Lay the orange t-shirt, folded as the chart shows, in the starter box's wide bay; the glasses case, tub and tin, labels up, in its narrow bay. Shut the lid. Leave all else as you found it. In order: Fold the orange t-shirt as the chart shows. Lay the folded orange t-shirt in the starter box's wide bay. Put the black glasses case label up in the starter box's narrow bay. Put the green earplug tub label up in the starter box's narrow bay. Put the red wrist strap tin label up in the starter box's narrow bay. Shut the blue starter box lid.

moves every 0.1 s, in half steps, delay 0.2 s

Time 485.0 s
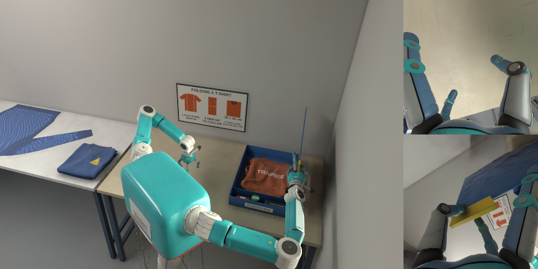C535 R614765557529501596409531528023t500482623i600500605m500519623r400500605e577767437 L478829634501598520600500492088t500553623i596500608m500452623r404500608e418748654

R452506514495498484500
R452508514496498485500
R454510515495498486500
R455510514494498485500
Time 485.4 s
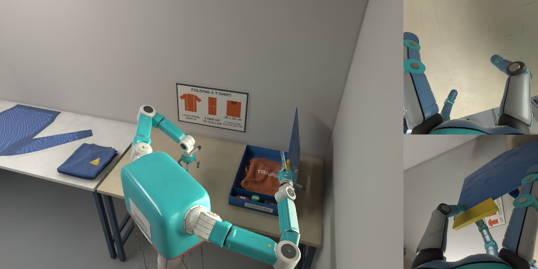C535 R604767560528502596413543525023t500482623i600500605m500519623r400500605e576773438 L478829634502598520600500492088t500553623i596500608m500452623r404500608e418748654

R455512514494498485500m500499500
R455514514494498485500m500498499
R455516514494498485500m500497499
R455518514495498486500m500496498
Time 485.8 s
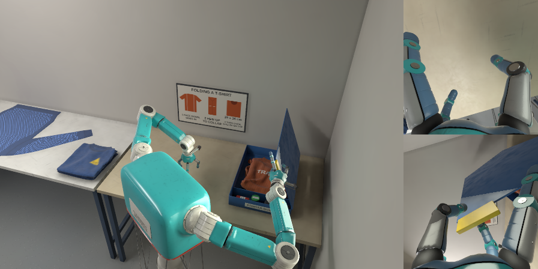C535 R593770564527504596419554521024t500482623i600500605m500519624r400500605e576779441 L478829634502598520600500492088t500553623i596500608m500452623r404500608e418748654

R456518512495498486500m500496498
R456520512494498485500m500496498
R459522512494498485500m500497499
R459524512494498485500m500498500
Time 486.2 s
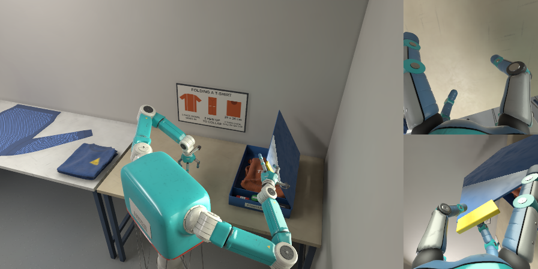C535 R583775567526505596425564517022t500482623i600500605m500517622r400500605e576784444 L478829634502598520600500492088t500553623i596500608m500452623r404500608e418748654

R460524513495498484500m500499500
R462526511495500484500m500500501
R462528511494500485500m500500501
R463528510494498485500m500500501
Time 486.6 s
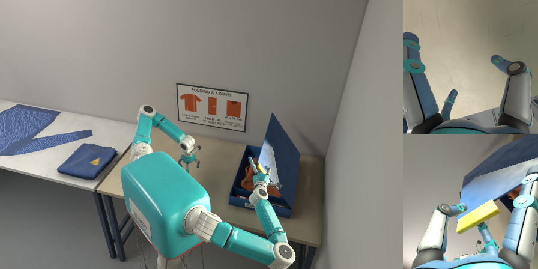C535 R575781570526506596433573513022t500482623i600500605m500518623r400500605e575789448 L478829634502598520600500492088t500553623i596500608m500452623r404500608e418748654

R464530511494498485500m500499500
R467532510494500485500m500498498
R467534510494500485500m500497497
R467534510494500485500
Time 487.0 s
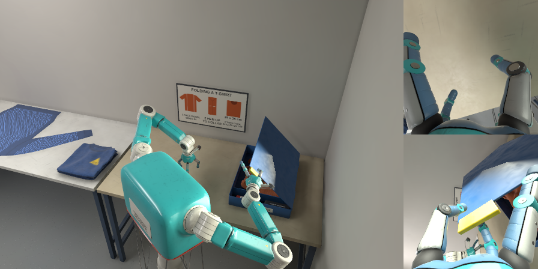C535 R567789573526508596442581509024t500482623i600500605m500520624r400500605e573794452 L478829634502598520600500492088t500553623i596500608m500452623r404500608e418748654

R468534509495500484500m500495496e484536515
R470536507495498484500m500494497
R471538506494498485500m500492497
R472536507494500485500m500493499
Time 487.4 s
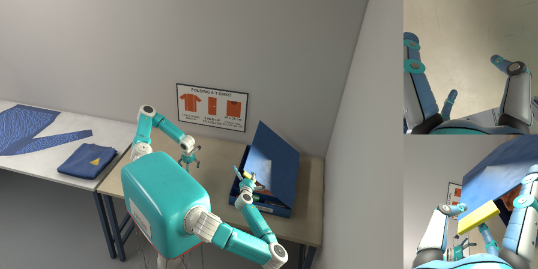C535 R561796575527509596451587505023t500482623i600500605m500519622r400500605e571800456 L478829634501598520600500492088t500553623i596500608m500452623r404500608e418748654

R475538506494500485500m500493500
R476540505494500485500m500496501
R476540505494498485500m500498502
R478540506494498485500m500502501
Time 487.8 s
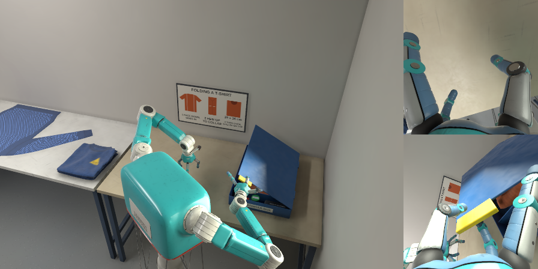C535 R555806577528511595462593500020t500482623i600500605m500515623r400500605e567807459 L478829634502598520600500492088t500553623i596500608m500452623r404500608e418748654

R480542507494500485500m500503500
R482542507496500485500m500505499
R484540505495500486500m500505499
R488536503494500488500m500502498
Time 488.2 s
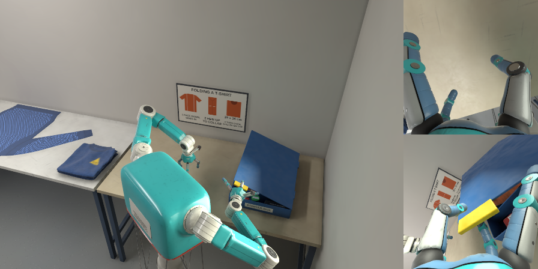C535 R551815578528513595472596496025t500482623i600500605m500520625r400500605e564810460 L478829634502598520600500492088t500553623i596500608m500452623r404500608e418748654

R490530503496500489500m500496497
R493520500499500492500m500490496
R494510498498500496500
R497504498
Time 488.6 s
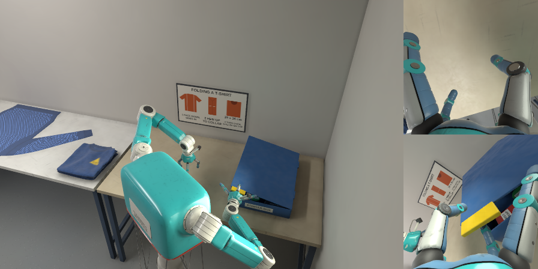C535 R548824579530513595481598493030t500482623i600500605m500525624r400500605e560815461 L478829634502598520600500492088t500553623i596500608m500452623r404500608e418748654

hold
hold
R498496499
hold
R498498499500500497500
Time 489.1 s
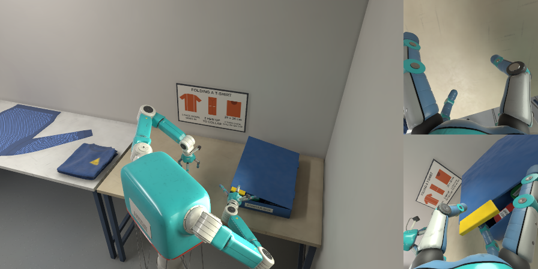C535 R548825579530513594481598492026t500482623i600500605m500522623r400500605e560815461 L478829634502598520600500492088t500553623i596500608m500452623r404500608e418748654

R497502498
R495508496498500496500
R494512498498500496500
R494516498498500493500
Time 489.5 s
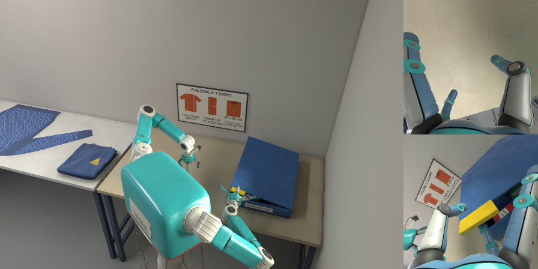C535 R548826579530514594483598491026t500482623i600500605m500521623r400500605e560816461 L478829634502598520600500492088t500553623i596500608m500452623r404500608e418748654

R492520497498498493500
R492522497496498492500
R495522496496500492500
R495520496498500493500
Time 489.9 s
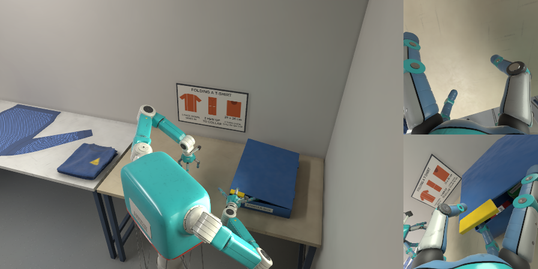C535 R546831579530514594488599489026t500482623i600500605m500521623r400500605e558817461 L478829634502598520600500492088t500553623i596500608m500452623r404500608e418748654

R494522498498500493500
R496522499497500490500
R496520499497500490500
R497514498
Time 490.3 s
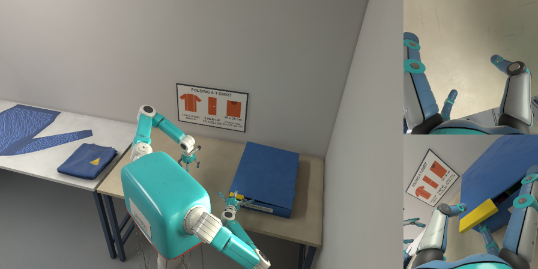C535 R546836579531514594493599487026t500482623i600500605m500521623r400500605e556819461 L478829634502598520600500492088t500553623i596500608m500452623r404500608e418748654

R498508499498500496500
R498506499
R498506499500500497500
R498506499500500497500
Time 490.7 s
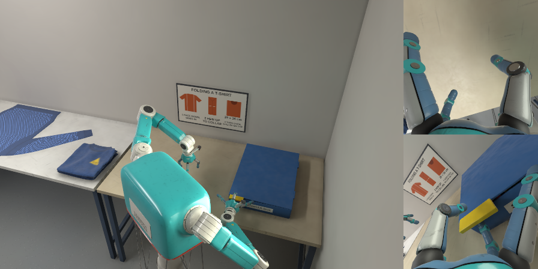C535 R545839579532514594498599485026t500482623i600500605m500521623r400500605e555821462 L478829634502598520600500492088t500553623i596500608m500452623r404500608e418748654

R498506499498500496500
R497506498m500495498
R498506499498500499500m500496498
R498508499498500496500m500497498
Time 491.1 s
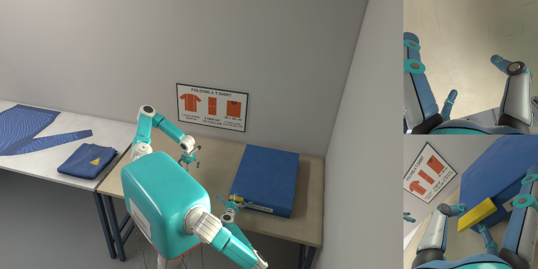C535 R545841579532515594500599485022t500482623i600500605m500518621r400500605e554821462 L478829634502598520600500492088t500553623i596500608m500452623r404500608e418748654

R498508499
hold
hold
hold
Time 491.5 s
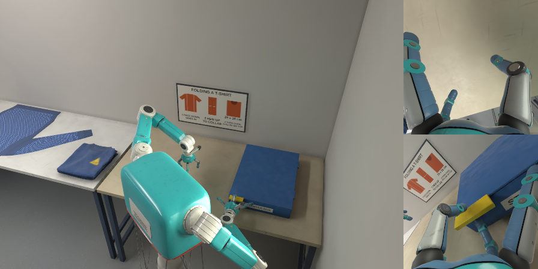C535 R545843579532515594502599484019t500482623i600500605m500515619r400500605e553822462 L478829634502598520600500492088t500553623i596500608m500452623r404500608e418748654

R499500492
R495500484
R491500476
R490500470
R488498469
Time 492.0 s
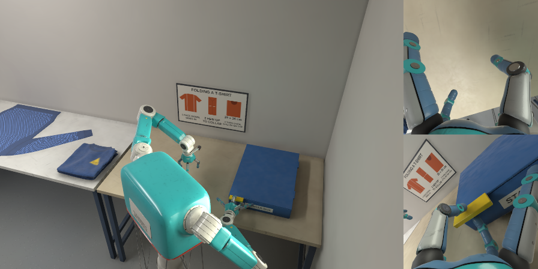C535 R545844576532515594502599484019t500482623i600500605m500515619r400500605e553822459 L478829634502598520600500492088t500553623i596500608m500452623r404500608e418748654

R488498469
R489498474
R493496480
hold
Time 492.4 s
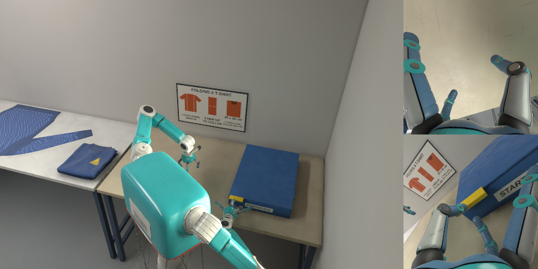C535 R543844570532515593502599484019t500482623i600500605m500515619r400500605e552822454 L478829634502598520600500492088t500553623i596500608m500452623r404500608e418748654

hold
hold
hold
hold
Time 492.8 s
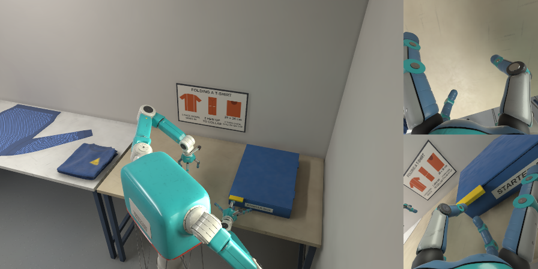C535 R542844568532515593502599484019t500482623i600500605m500515619r400500605e552822452 L478829634502598520600500492088t500553623i596500608m500452623r404500608e418748654

hold
R499498502
hold
hold
